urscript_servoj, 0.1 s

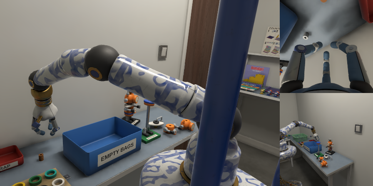R joints -57 64 -35 59 20 53 -4, 591 384 879, 29 -8 -95, 78 59 19, 26, tips 0 -21 146, 19 11 146, -18 10 146. Torso joints 539. Base. Camera -282 422 1305, 85 -45 -28, -46 -89 6
servoj([-1.0006, 1.1112, -0.6093, 1.0307, 0.3560, 0.9333, -0.0703])
rq_move(209)
set_thumb([0.000, -0.021, 0.146])
set_index([0.019, 0.011, 0.146])
set_middle([-0.018, 0.010, 0.146])
set_torso([0.539])
set_base([0.000, 0.000, 0.0000])

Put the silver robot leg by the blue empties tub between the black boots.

servoj([-0.9127, 1.0415, -0.4817, 1.0479, 0.3087, 0.9625, -0.4830])
rq_move(223)
set_thumb([0.000, -0.019, 0.146])
set_index([0.016, 0.009, 0.145])
set_middle([-0.015, 0.009, 0.145])
